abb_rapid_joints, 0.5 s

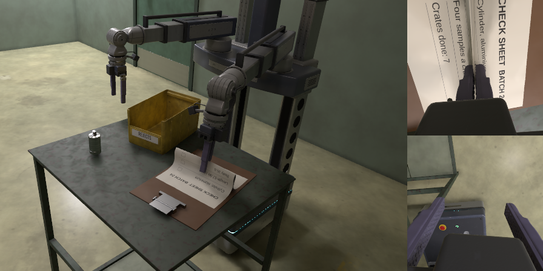R joints 3 79 79 0 -90 7, 608 -202 39, 0 0 -100, -17 -98 0, 80. L joints 19 123 141 2 -80 79, 720 387 43, 17 2 -99, 98 13 17, 2. Torso joints 568. Camera 1398 955 623, -67 -57 -47, -68 72 9
T_ROB_R: MoveAbsJ [3.3,78.9,78.9,-0.1,-89.8,6.8], vmax, fine, tool0;
T_ROB_R: g_MoveTo 80.0;
T_ROB_L: MoveAbsJ [18.7,123.1,140.7,2.1,-80.3,78.9], vmax, fine, tool0;
T_ROB_L: g_MoveTo 1.7;
Set_torso [568.3];

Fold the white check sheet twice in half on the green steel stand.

T_ROB_L: MoveAbsJ [20.2,82.5,99.7,9.1,-55.7,74.7], vmax, fine, tool0;
T_ROB_L: g_MoveTo 0.0;
